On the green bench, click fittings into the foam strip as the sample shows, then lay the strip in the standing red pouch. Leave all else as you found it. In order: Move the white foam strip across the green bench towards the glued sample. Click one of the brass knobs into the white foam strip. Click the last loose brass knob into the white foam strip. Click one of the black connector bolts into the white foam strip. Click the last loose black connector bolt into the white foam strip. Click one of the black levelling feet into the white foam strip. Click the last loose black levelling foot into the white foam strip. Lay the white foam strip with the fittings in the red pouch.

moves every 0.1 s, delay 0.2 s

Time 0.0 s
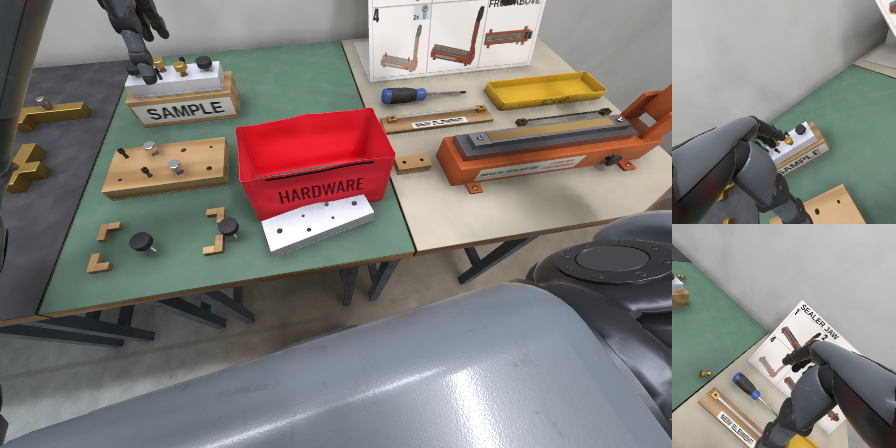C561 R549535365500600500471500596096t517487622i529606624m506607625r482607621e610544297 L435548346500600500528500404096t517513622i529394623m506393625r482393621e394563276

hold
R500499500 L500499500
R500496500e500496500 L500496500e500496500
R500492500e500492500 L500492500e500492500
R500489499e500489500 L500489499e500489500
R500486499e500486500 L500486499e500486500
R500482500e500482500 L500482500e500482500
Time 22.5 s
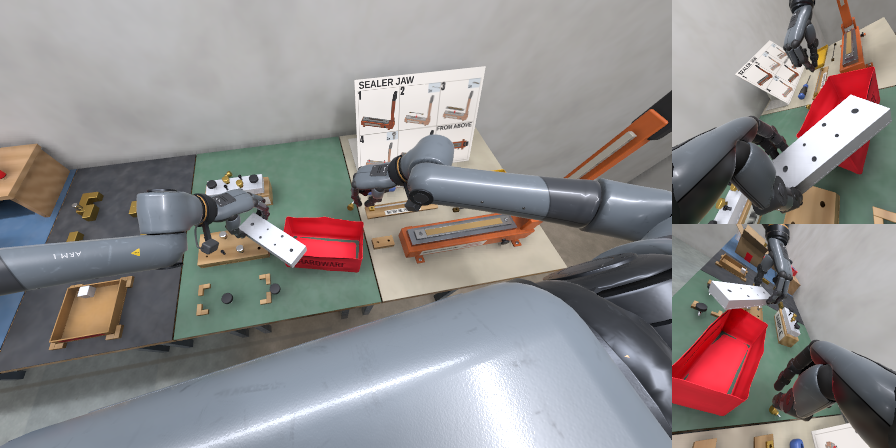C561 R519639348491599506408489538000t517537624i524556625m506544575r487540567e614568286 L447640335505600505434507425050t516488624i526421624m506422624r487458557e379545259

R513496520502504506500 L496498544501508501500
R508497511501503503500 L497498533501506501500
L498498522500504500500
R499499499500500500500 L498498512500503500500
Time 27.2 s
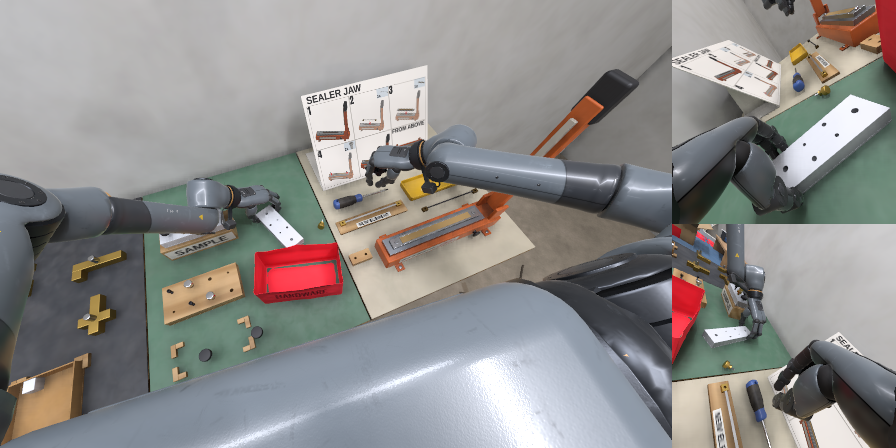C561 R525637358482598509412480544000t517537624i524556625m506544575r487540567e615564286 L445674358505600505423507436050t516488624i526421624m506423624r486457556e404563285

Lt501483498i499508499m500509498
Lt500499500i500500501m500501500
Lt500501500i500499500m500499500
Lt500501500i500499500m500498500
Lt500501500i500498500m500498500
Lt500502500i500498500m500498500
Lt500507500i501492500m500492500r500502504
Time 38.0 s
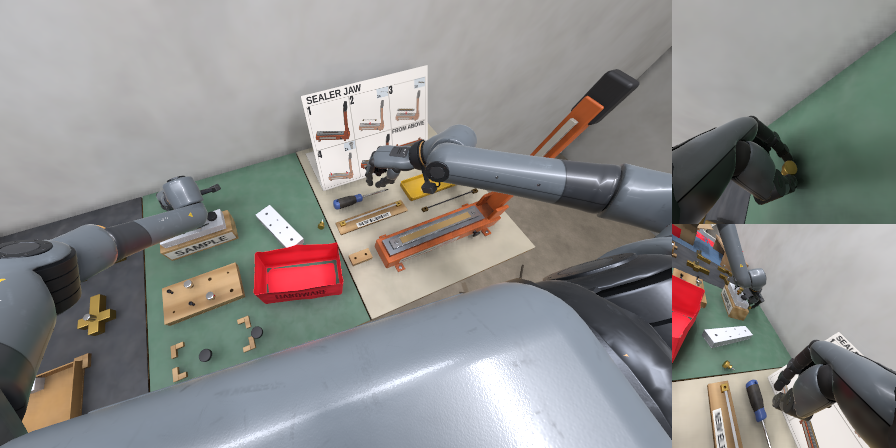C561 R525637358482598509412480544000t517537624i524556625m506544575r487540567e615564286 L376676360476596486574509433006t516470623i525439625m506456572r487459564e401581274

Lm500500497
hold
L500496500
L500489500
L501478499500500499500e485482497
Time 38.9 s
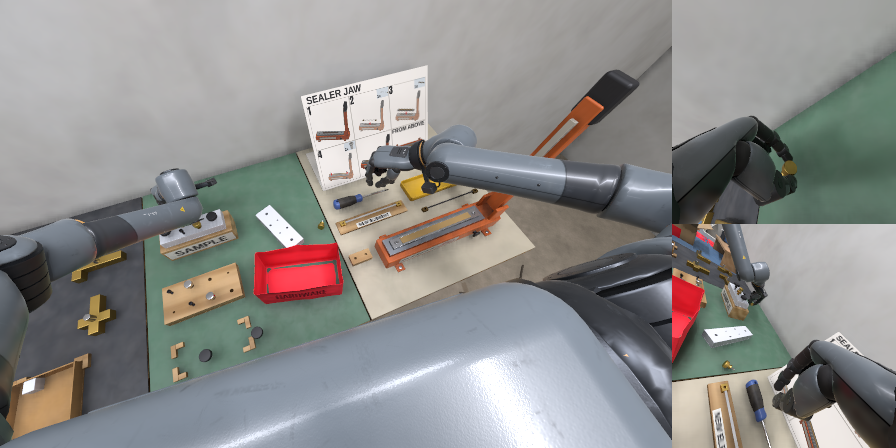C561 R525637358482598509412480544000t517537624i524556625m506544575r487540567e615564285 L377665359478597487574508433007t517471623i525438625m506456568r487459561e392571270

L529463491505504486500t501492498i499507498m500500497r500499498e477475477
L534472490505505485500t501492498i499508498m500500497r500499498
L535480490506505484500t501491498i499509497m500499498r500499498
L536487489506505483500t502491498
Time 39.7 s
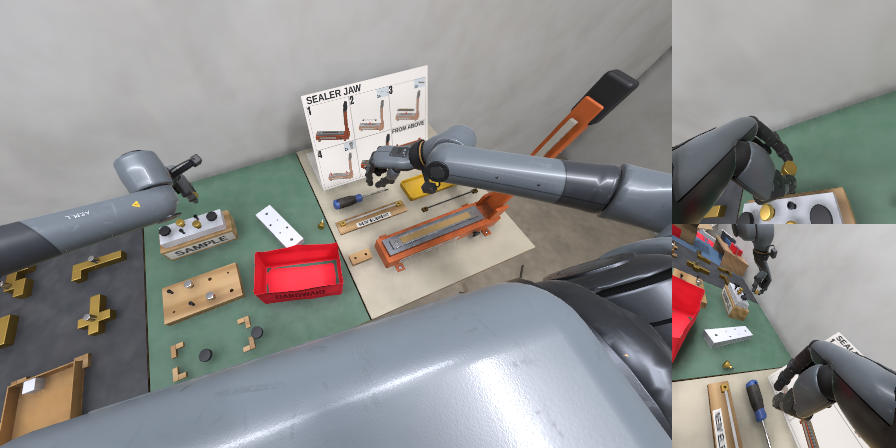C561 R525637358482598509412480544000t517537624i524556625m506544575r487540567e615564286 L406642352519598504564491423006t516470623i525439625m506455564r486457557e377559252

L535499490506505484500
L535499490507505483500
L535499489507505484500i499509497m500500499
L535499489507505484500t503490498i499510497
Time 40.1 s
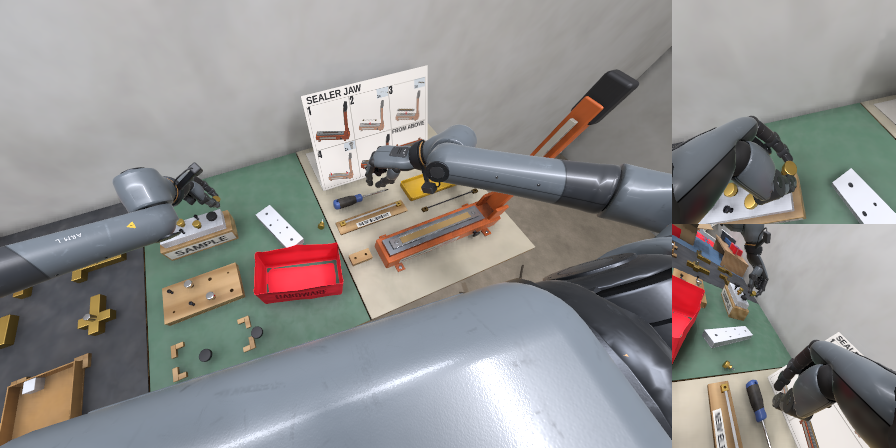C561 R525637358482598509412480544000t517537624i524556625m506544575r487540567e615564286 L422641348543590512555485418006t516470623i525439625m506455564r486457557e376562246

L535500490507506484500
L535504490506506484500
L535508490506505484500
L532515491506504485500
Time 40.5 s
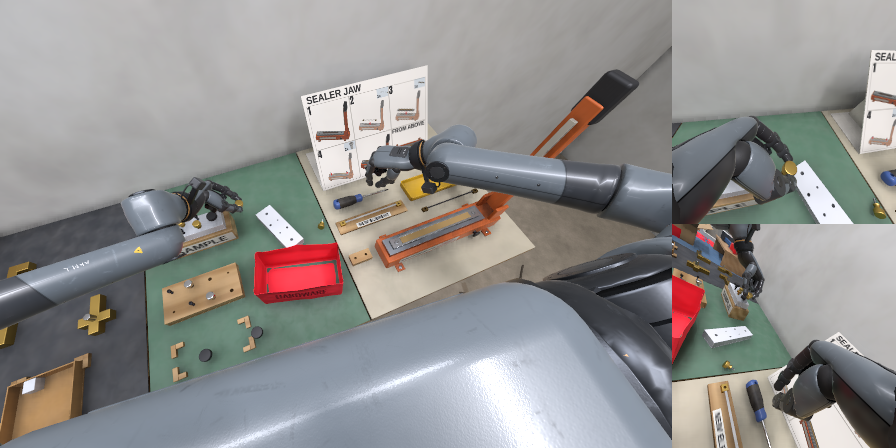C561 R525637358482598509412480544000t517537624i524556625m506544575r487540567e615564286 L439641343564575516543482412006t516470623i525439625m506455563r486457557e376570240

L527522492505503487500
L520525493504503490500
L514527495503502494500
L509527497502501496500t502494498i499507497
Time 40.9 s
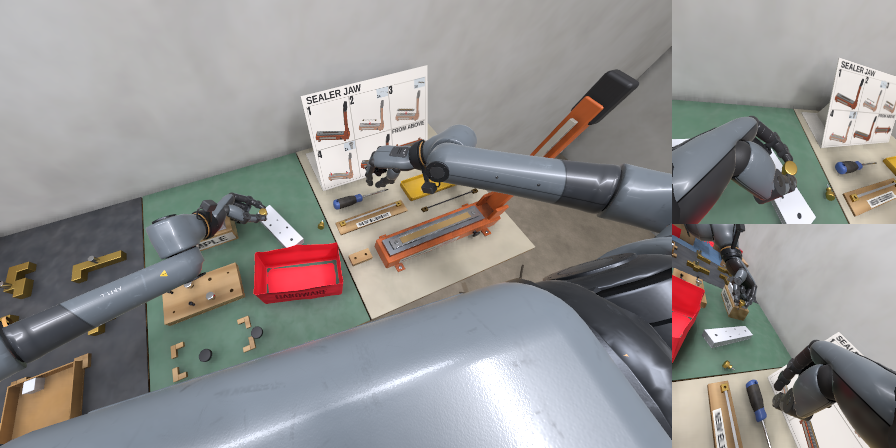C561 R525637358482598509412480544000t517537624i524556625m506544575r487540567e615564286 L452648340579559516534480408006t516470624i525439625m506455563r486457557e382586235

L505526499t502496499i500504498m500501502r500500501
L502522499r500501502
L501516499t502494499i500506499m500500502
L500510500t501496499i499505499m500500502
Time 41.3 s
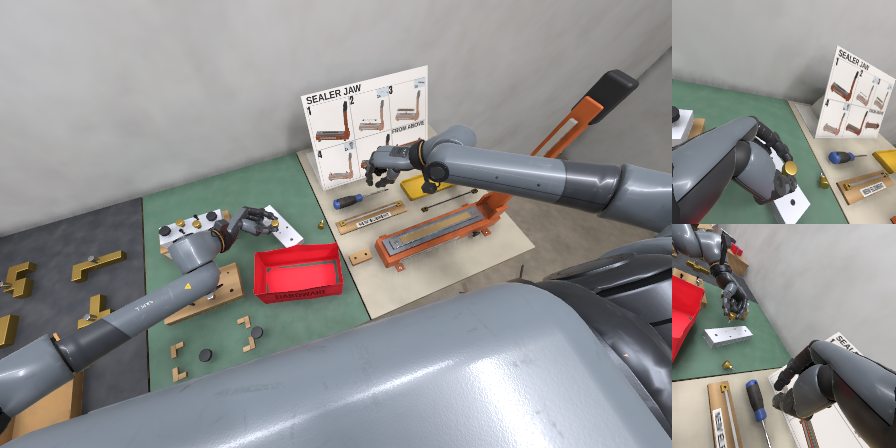C561 R525637358482598509412480544000t517537624i524556625m506544575r487540567e615564286 L456659339582554516531481407007t517471623i525439624m506455564r486457557e388595233

L499505500r500500501
L500502500m500500502
Lt501495499r500500501
hold
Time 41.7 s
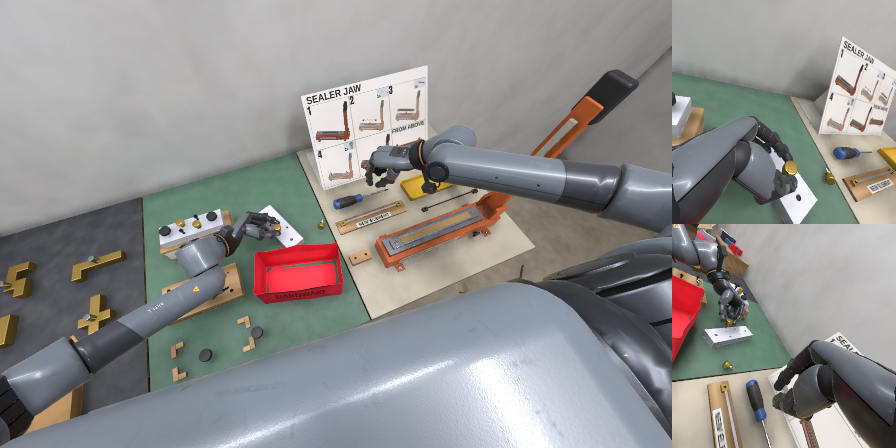C561 R525637358482598509412480544000t517537624i524556625m506544575r487540567e615564286 L456663339582555517531481407007t517471623i525439625m506456566r487458559e390597233

hold
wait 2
L499501502
L498501505
L498502504500500499500
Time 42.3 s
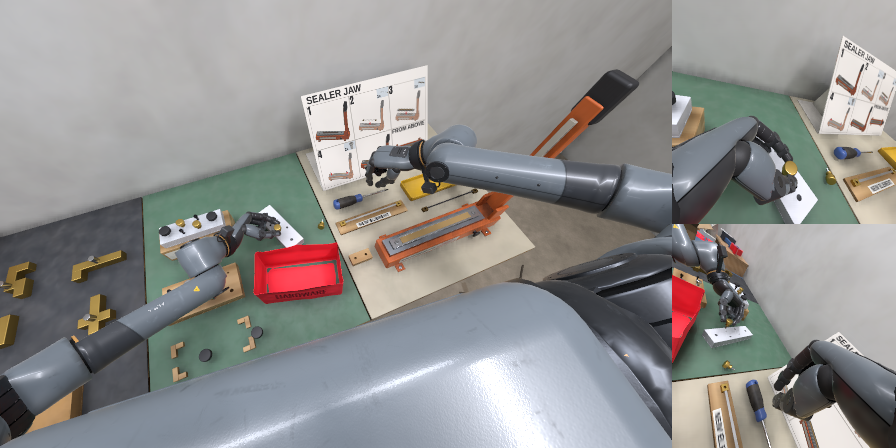C561 R525637358482598509412480544000t517537624i524556625m506544575r487540567e615564286 L455663339582555517531481407007t517471623i525439625m506455567r487458560e390597234

L499502502
L500502500
hold
hold
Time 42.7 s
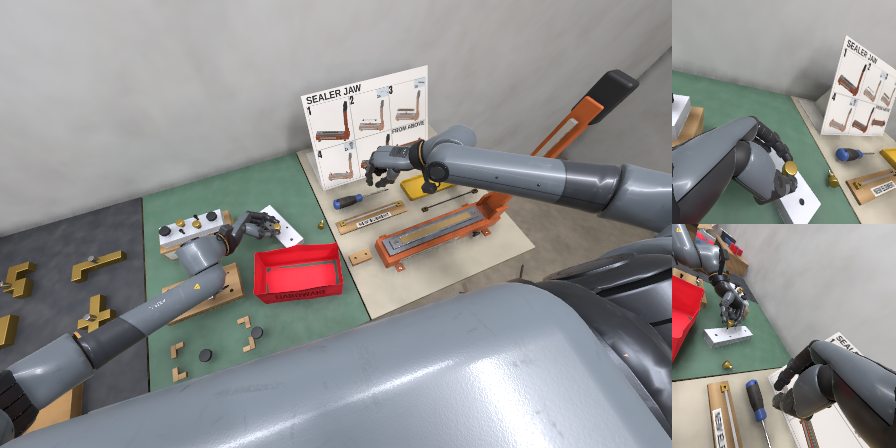C561 R525637358482598509412480544000t517537624i524556625m506544575r487540567e615564285 L455664340583554517531481407007t517471623i525439625m506455567r487458560e390597235

hold
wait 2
L500501500
L500502500
L501504500
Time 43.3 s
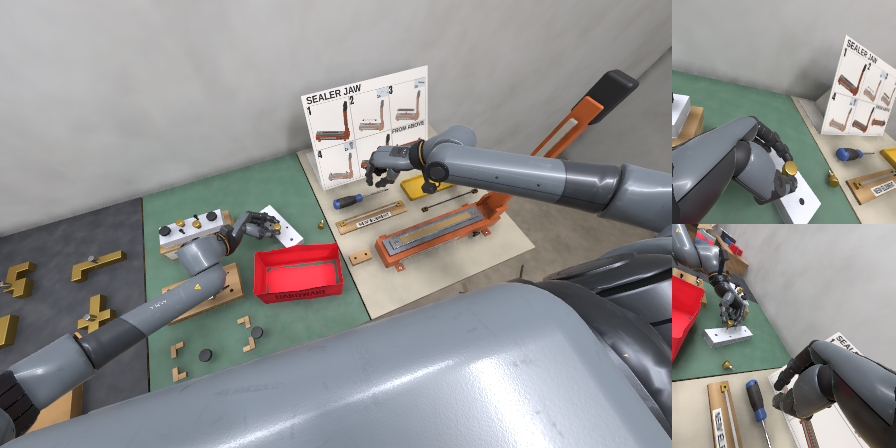C561 R525637358482598509412480544000t517537624i524556625m506544575r487540567e615564286 L455665340583554517531481407007t517471623i525439625m506455567r487458560e391597235

L501505500
L500506500
hold
hold
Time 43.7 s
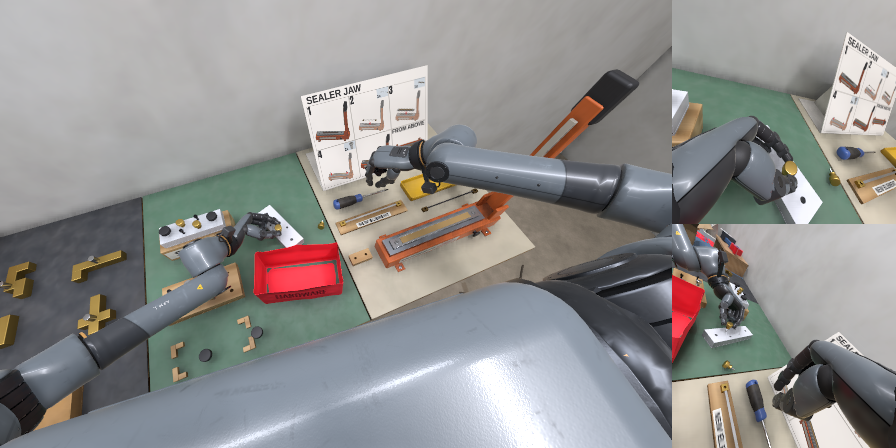C561 R525637358482598509412480544000t517537624i524556625m506544575r487540567e615564286 L455667340583554517531481407007t517471623i525439625m506455567r487458560e392598235

hold
L500503500500500502500
L501506500500500503500
L501508500499500502500
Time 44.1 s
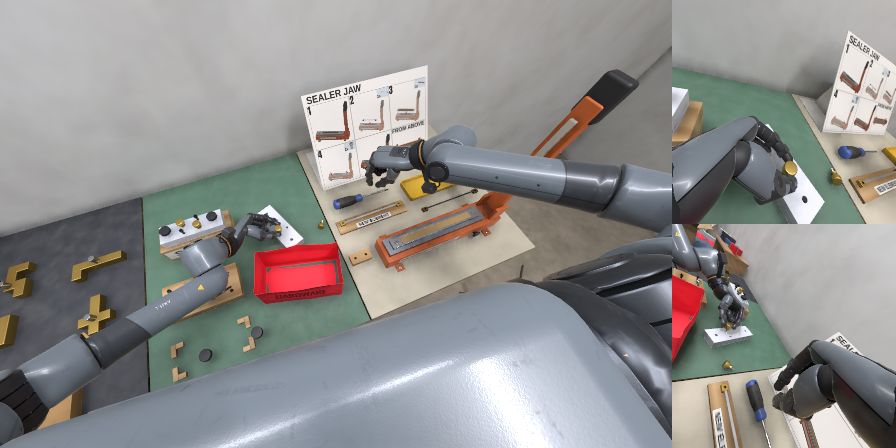C561 R525637358482598509412480544000t517537624i524556625m506544575r487540567e615564286 L455667340582555517531481407007t517471623i525439625m506455567r487458560e392599235

L500508500499500501500
L500505500
L500502499
L500497499t500494498i499506498m500500499
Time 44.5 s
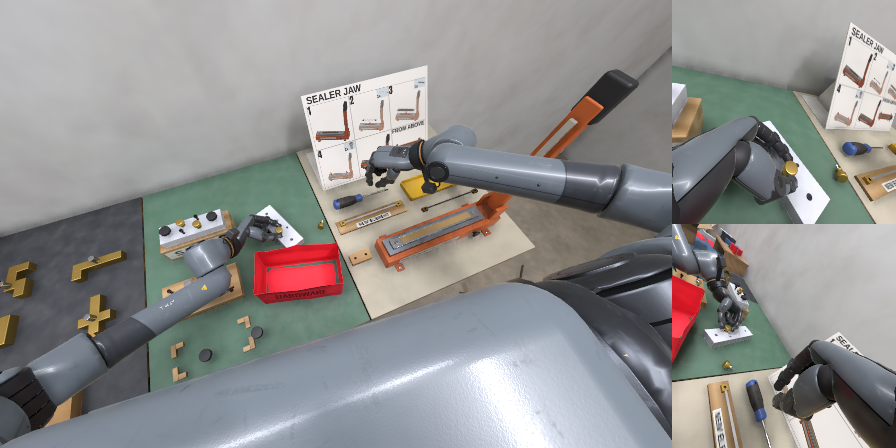C561 R525637358482598509412480544000t517537624i524556625m506544575r487540567e615564286 L456670340581556516532481407007t517471623i525439625m506455567r487458560e393600236

L500493500t500493499i499507498r500500499
L500493500t501494499i500506498m500500498r500500498
L500496500t502496499i500504498m500500499r500500499
Li500504499
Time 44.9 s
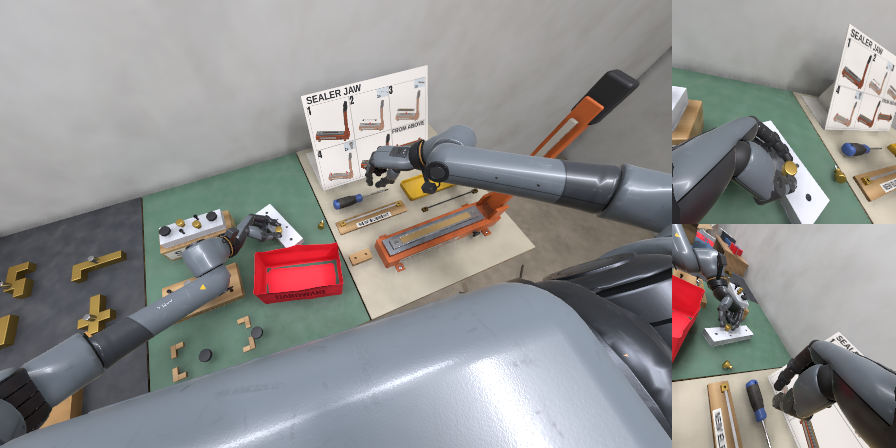C561 R525637358482598509412480544000t517537624i524556625m506544575r487540567e615564285 L455668340581557516532481407007t516470624i525439625m506455566r487458559e392599235

Lt501496499m500500501r500500501
hold
hold
hold
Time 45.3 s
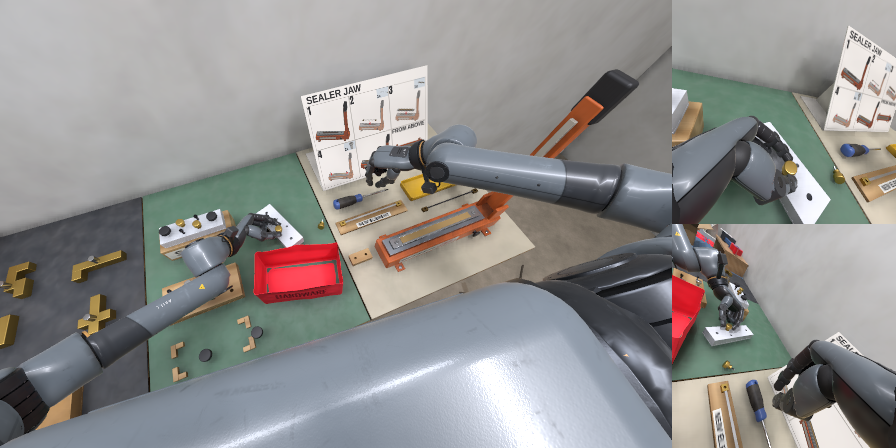C561 R525637358482598509412480544000t517537624i524556625m506544575r487540567e615564286 L456668340581557516532481407007t517471623i525439625m506455566r487458559e392598236

L500503500
L500506500
hold
L500501499
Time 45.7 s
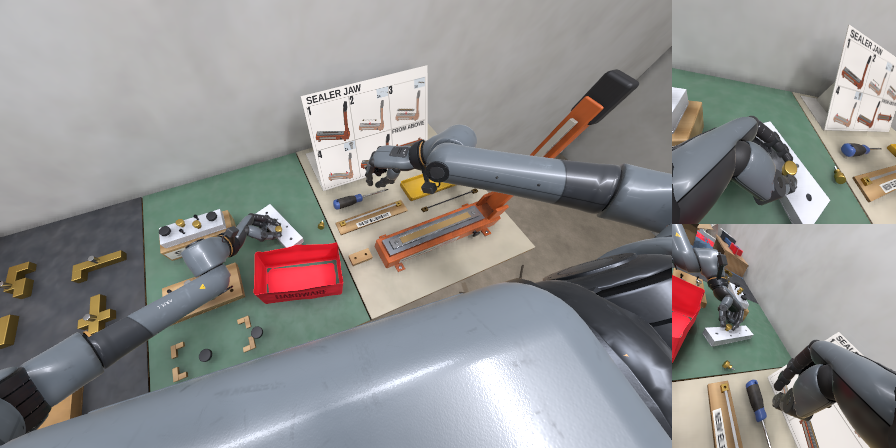C561 R525637358482598509412480544000t517537624i524556625m506544575r487540567e615564286 L456669340581557516532481407007t517471623i525439625m506455567r487458559e393599236

hold
L500500500
R499500499t500498500i500502500 Lt501497500i500504499m500500501r500500501
R495503498500500499500t500493500i501507500 Lt500499500i500501500m500500501r500500501
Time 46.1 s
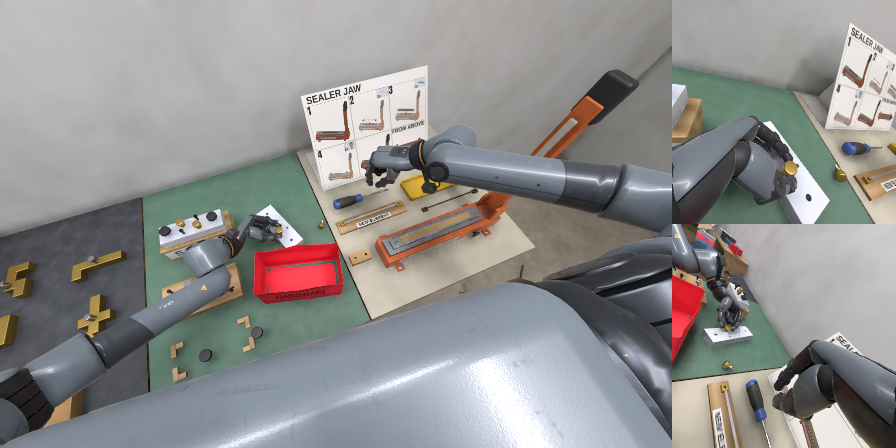C561 R525637358482598509412480544000t517537624i524556625m506544575r487540567e615564286 L456669340581557516532481407007t516471623i525439625m506455567r487458559e393599236

R489508496500499498500t500487500i501512500 Lt500501500i500499500m500500499r500500499
R481512494501499497500t500485500i502515500 Li500499500m500500499r500500499
R474516491502499497500 L499499500t500502500i500498500
R468521488502498496500 L499493499500500501500t500503500i500497500
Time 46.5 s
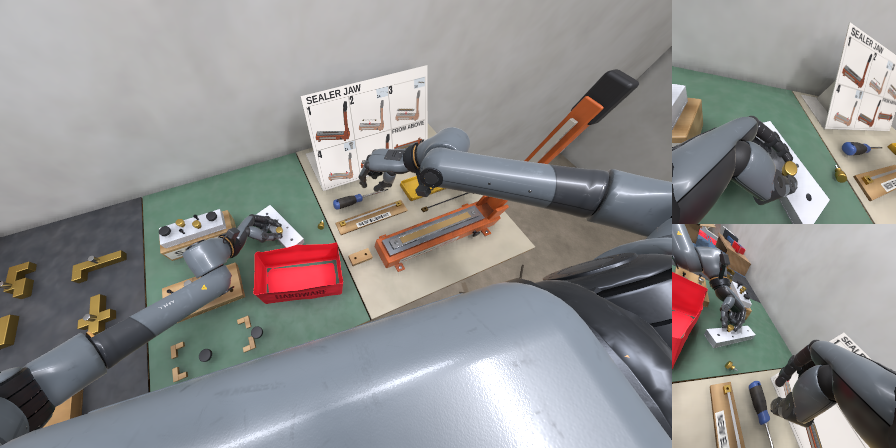C561 R520640357484598509411482543015t517525624i525568625m506544575r487540567e613570286 L456669340581557516532481407009t516472624i525437625m506455566r487458559e393599236

R463525486502497495500 L497485498501501502500t500506500i500493500m500500502r500500501
R461525485502497494500 L490478494501502505500t501508500i501490500m500501505r500501504
R460525485502498494500 L482474488502503509500m500500505r500501505e476472493
R460525485502498495500 L476477483503504513500m500500505r500501505
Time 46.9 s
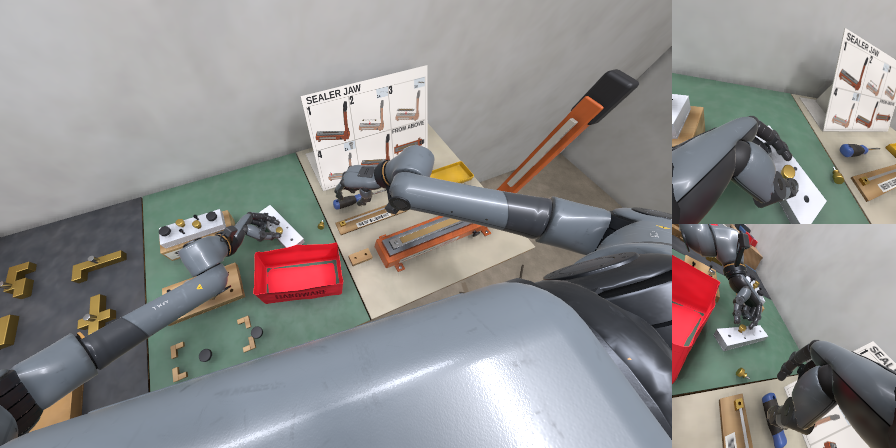C561 R505650351491599511409488539023t517520624i526574625m506544575r487540567e604587288 L453663339578560516531483407018t516478624i526430625m506456569r487459561e389595234

R463525486502498495500 L472482480503505515500t500501500r500501504
R471525489502498496500 L470483480503506516500m500500503
R481525492501498497500 L470484479504506517500r500500501
R491519496 L471484479504506517500
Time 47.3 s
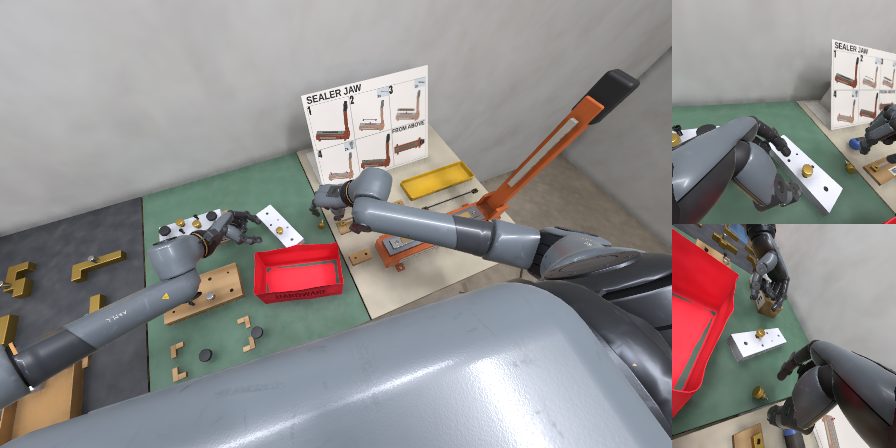C561 R489661345498599514407494536023t517519624i526574625m506544575r487540567e591601289 L441655331564575514528495404024t517481624i526426625m506456574r487460566e379581228

R498512499 L471484479503506517500
R501507500 L471484479503506517500
L471485479503506517500
R500501500 L471485479503506516500
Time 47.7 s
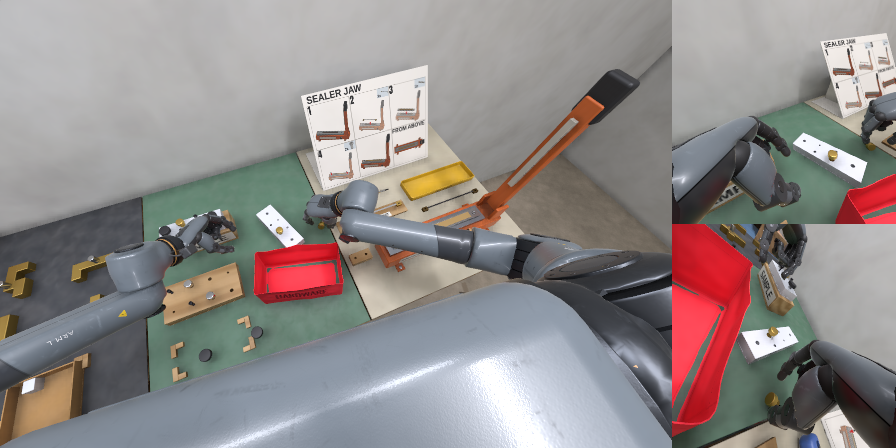C561 R487668344500599514406495535023t517519624i526574625m506544575r487540567e587604288 L425647320540591515518508402024t517481624i526426625m506456575r487460566e374567220

L470485479503506516500
L470486479504505516500
L471486479504505516500
L475488481503505514500e503471487
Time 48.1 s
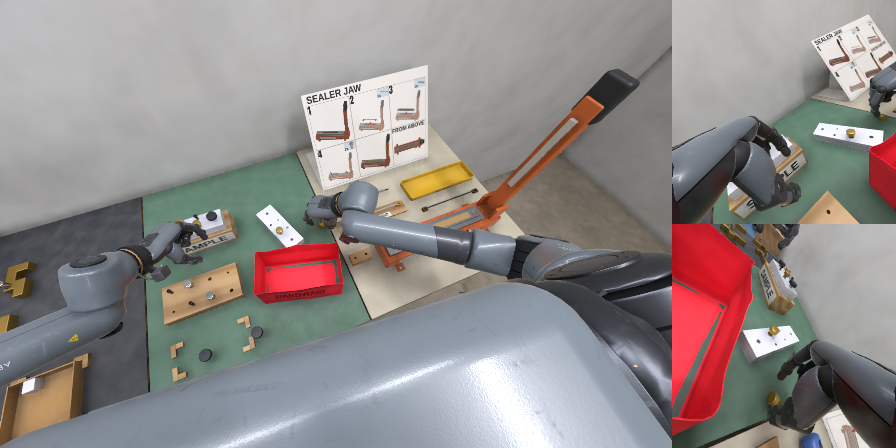C561 R487668344499599514406495535023t517519624i526574625m506544575r487540567e587604288 L413642312520596517508516402024t517481624i526426625m506456575r487460566e373553210

L479490485502504512500
L485493490501503509500
R500500500 L491496493501502505500
L495498496500501502500
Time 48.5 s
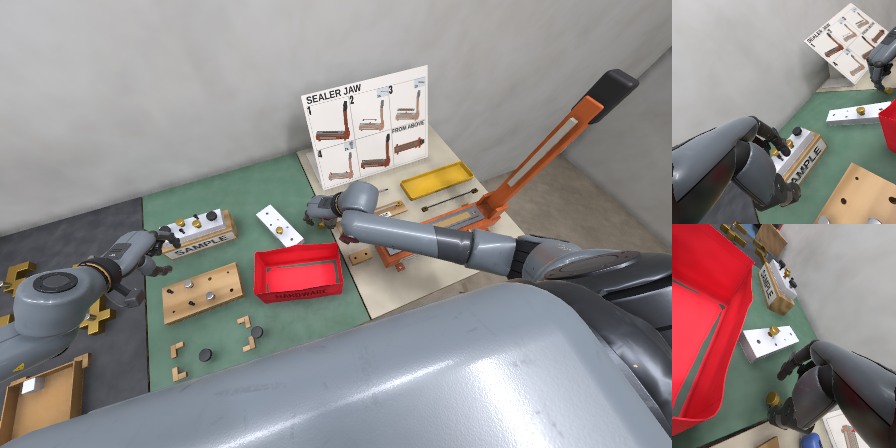C561 R487668344499599514406495535023t517519624i526574625m506544575r487540567e587604288 L403637305503598520498520402024t517481624i526426625m506456575r487460566e374542206

L497499498500500501500
hold
hold
hold
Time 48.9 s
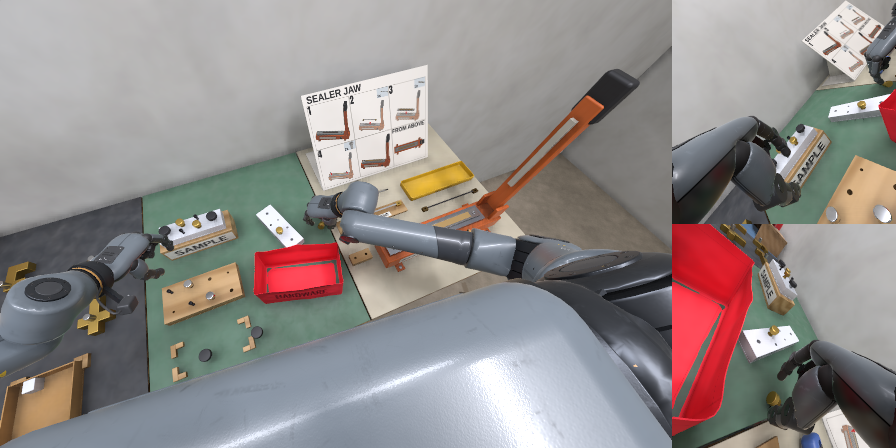C561 R487668344499599514406495535023t517519624i526574625m506544575r487540567e587604288 L401636304500598521497521402024t517481624i526426625m506456575r487460566e375540205

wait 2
R500503504500502500500
R499507509500504500500
R499511508500503500500
R500513505
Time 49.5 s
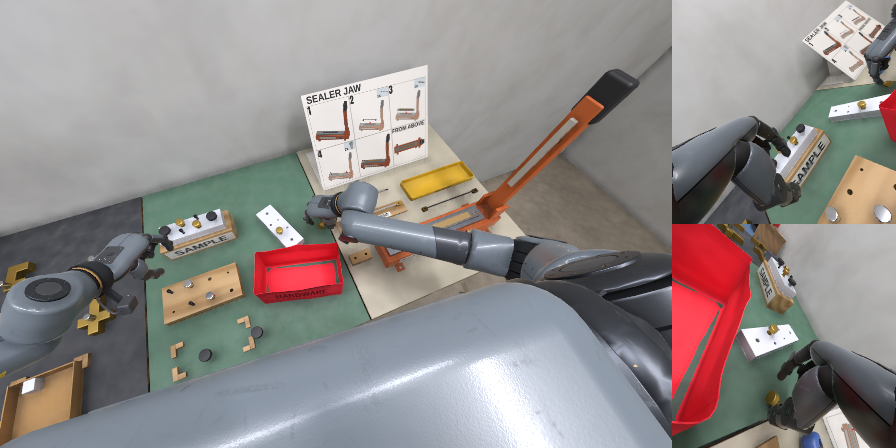C561 R487670346500599514407495537023t517519624i526574625m506544575r487540567e585605288 L401636304500598521497521402024t517481624i526426625m506456575r487460566e375540206

R501513502501501500500
R500511500
R500506499
hold
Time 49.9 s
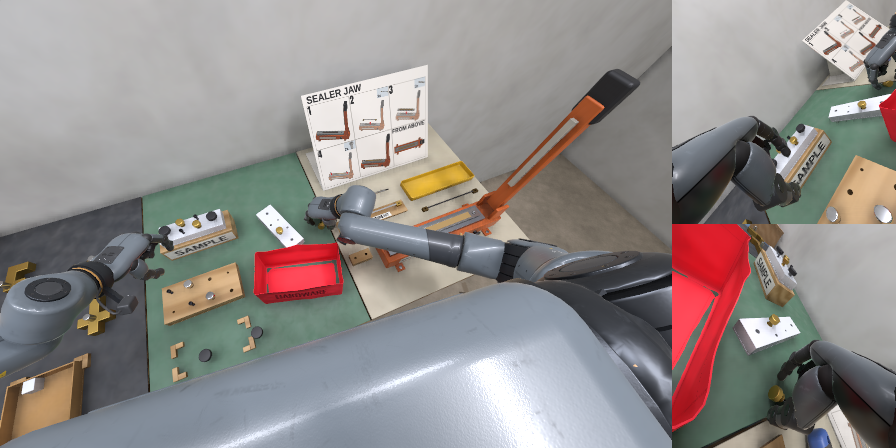C561 R486675347500599514408494539023t517519624i526574625m506544575r487540567e583607287 L401636304501598521497521402024t517481624i526426625m506456575r487460566e375540205

R500500500
hold
Rt500505500i500496500
Rt500507500i500494500
Rt500507500i500494500
Rt500505500i500494500
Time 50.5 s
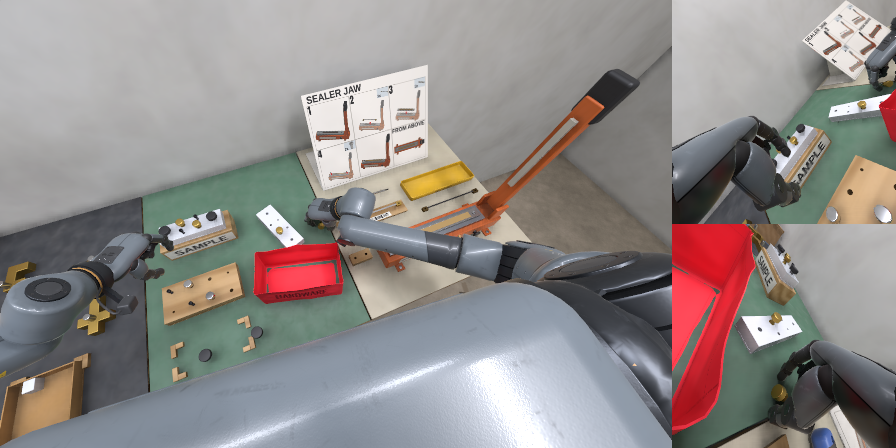C561 R487675347500599515408494539015t517525624i526569625m506544575r487540567e583607287 L401636304501598521497521402024t517481624i526426625m506456575r487460566e375540205

Rt500504500i500494500
Rt500504500i500494500
Rt500505500i500493500
Rt500503500i500498500
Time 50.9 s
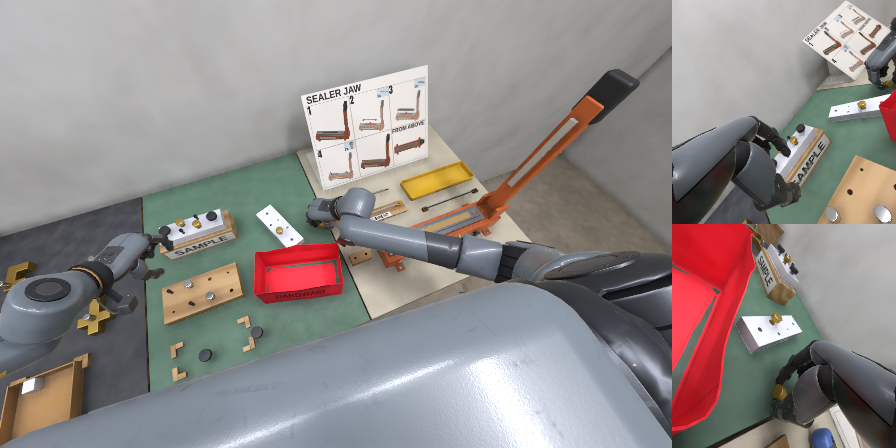C561 R486675347500599515408494539008t517529624i525563625m506544575r487540567e583607286 L401636304501598521497521402024t517481624i526426625m506456575r487460566e375540205

Rt500504499i499495498m500500499
Rt501508497i499491496m500500497r500500498
Rt501511497i499488496r500500497
Rt502511497i499490497m500500497r500500497
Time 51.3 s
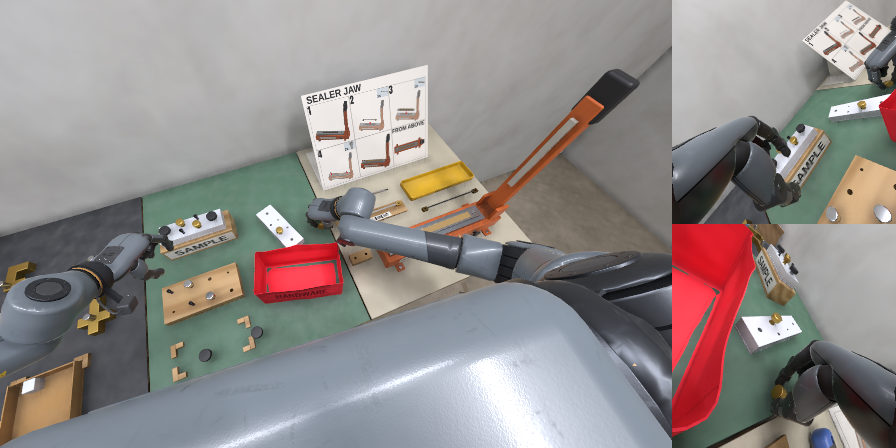C561 R487675347500599515408494539006t516530624i525561625m506544573r487540565e583607286 L401636304501598521497521402024t517481624i526426625m506456575r487460566e375540205

Rt502511497i499490497m500500497r500500497
Rm500500497r500500497
Ri499489496m500500497r500500497
R500499500499500500500
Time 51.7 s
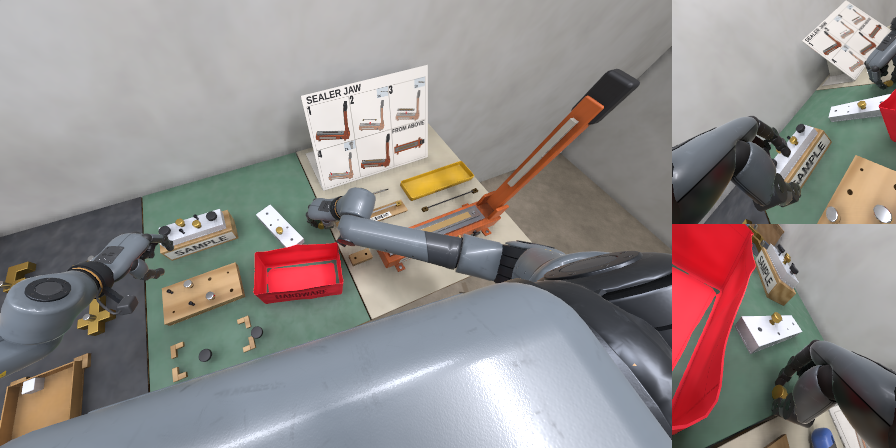C561 R487675347500599515408494539005t516531623i525561625m506544570r487540562e583607287 L401636304501598521497521402024t517481624i526426625m506456575r487460566e375540205

R499493501498500501500m500500497r500500497
R497486501497501502500
R494483502494503503500t503511497m500500497r500501498
R490484503490505505500
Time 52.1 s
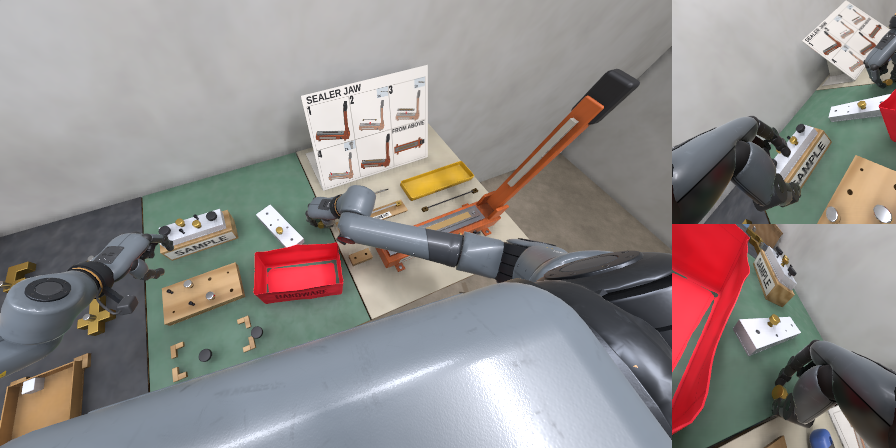C561 R486672347499599512408494540005t516531623i525561625m506544566r487540559e583606288 L401636304501598521497521402024t517481624i526426625m506456575r487460566e375540205

R487487504487506507500
R486491504485507508500m500501499r500501499
R486493505484507508500
R486494505485507508500
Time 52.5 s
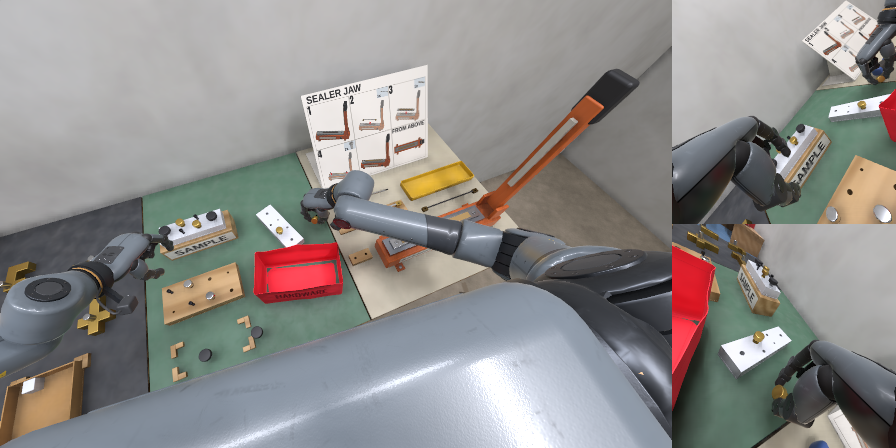C561 R481667348490599494413494549005t516531623i525561625m506544564r487541557e581604292 L401636304501598521497521402024t517481624i526426625m506456575r487460566e375540205

R487494504485507508500
R486494503485507508500
R486494504485507508500
R486495504485508508500
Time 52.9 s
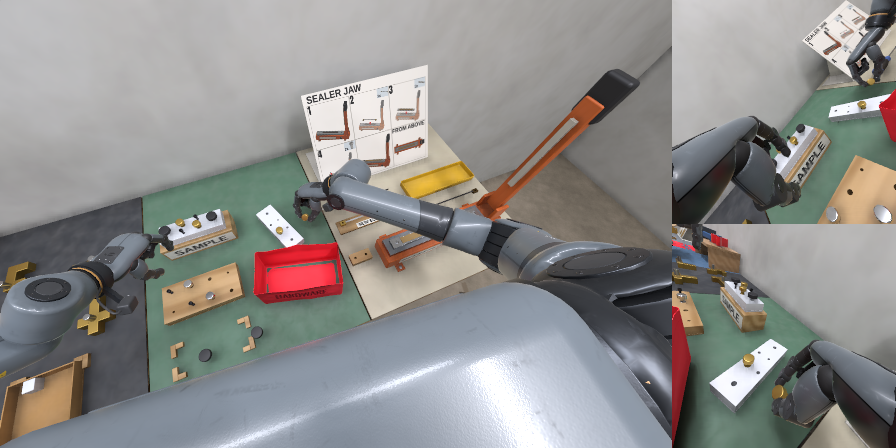C561 R474664349476593472419497559006t516531623i525561625m506545564r487542557e576604296 L401636304500598521497521402024t517481624i526426625m506456575r487460566e375540205

R487495504485508508500
R486495504485507508500
R487495503485507508500
R487495503485507508500
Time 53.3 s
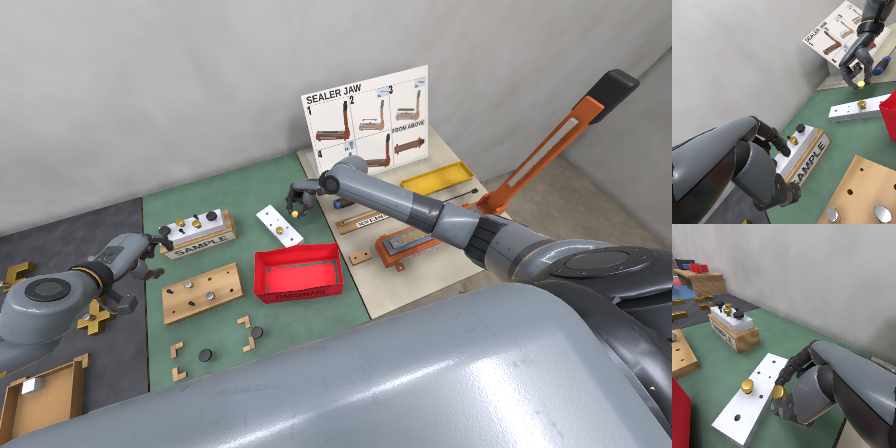C561 R467662351461581455426503568006t516531623i525561625m506545564r487542557e570605298 L401636304500598521497521402024t517481624i526426625m506456575r487460566e375540205

R486495503485507508500
R486496503485507508500t504511497r500501499
R487497503485507508500
R487498502486507508500
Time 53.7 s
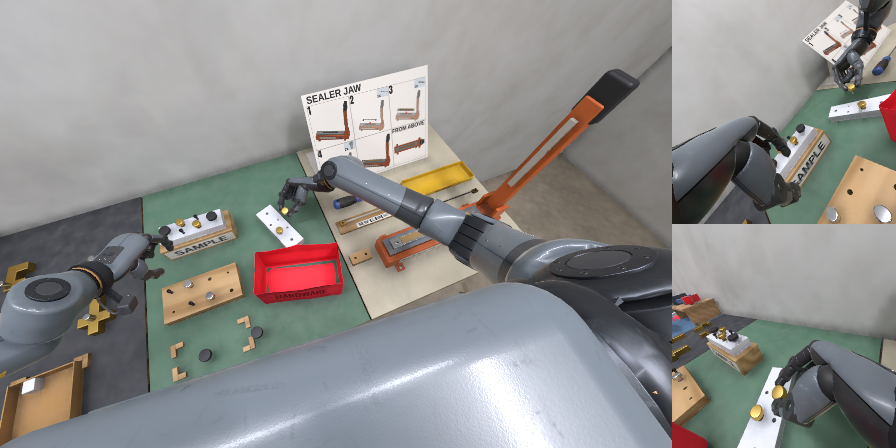C561 R460659352447563443433511574006t516531623i525561625m506545564r486542557e564606299 L401636304500598521497521402024t517481624i526426625m506456575r487460566e375540205

R488502502487507507500 L500500500
R490506502489506506500
R494510501494503503500
R498512500498501501500
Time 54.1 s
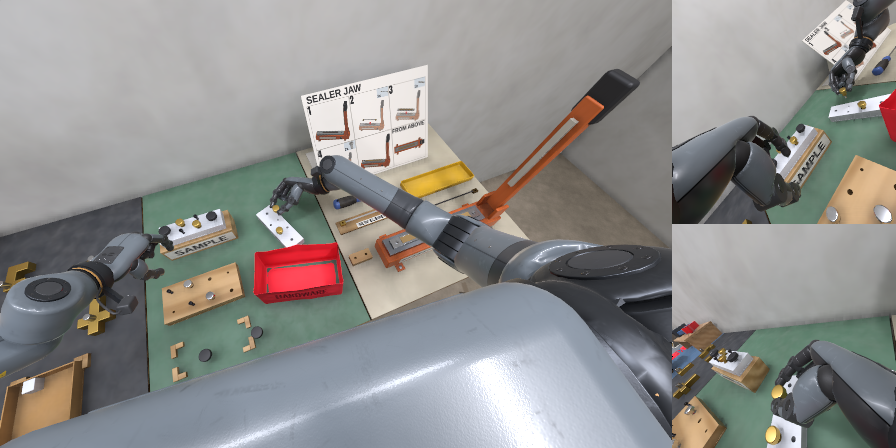C561 R454660352435543437439520577006t517530623i525561625m506545564r486543556e557608298 L401636304500598521497521402024t517481624i526426625m506456575r487460566e375540205

R500509500
R500504500
hold
hold
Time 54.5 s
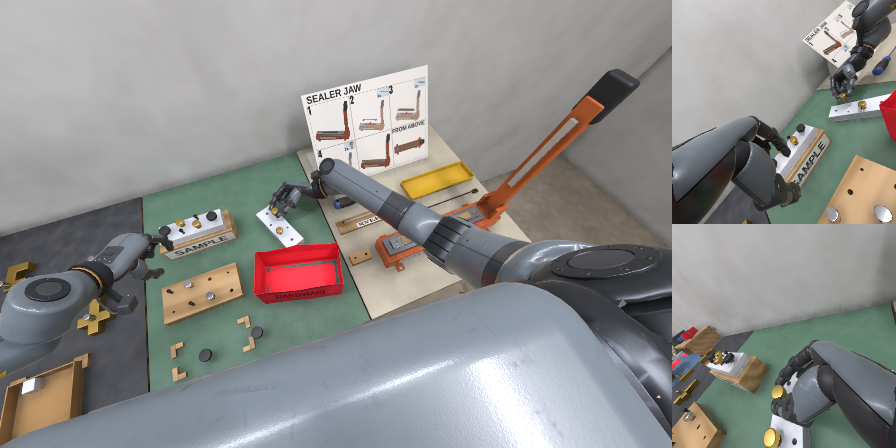C561 R454663353435542437440520577006t517530623i525561625m506545564r486543556e554608298 L401636304501598521497521402024t517481624i526426625m506456575r487460566e375540205

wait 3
R502501498
R502502496
R502503497
R501503499
